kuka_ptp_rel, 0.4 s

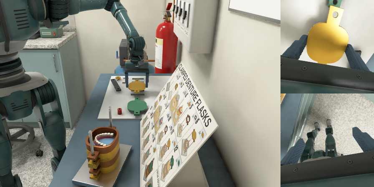R joints 119 47 -94 114 -65 98 -112, 378 -175 1226, 0 0 -100, 0 -100 0, 110. L joints 77 104 -113 112 -100 55 -30, 237 505 901, 1 -2 -100, -64 -76 1, 87. Torso joints 501. Base. Camera 1038 -150 1347, -69 58 -43, 65 76 0

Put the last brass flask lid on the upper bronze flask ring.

R: PTP_REL {A1 0.01, A2 -0.01, A3 0.00, A4 0.06, A5 0.00, A6 -0.02, A7 0.06}
L: PTP_REL {A1 5.90, A2 -5.76, A3 6.39, A4 7.48, A5 0.46, A6 13.13, A7 10.16}
L: GRIP(77.7)
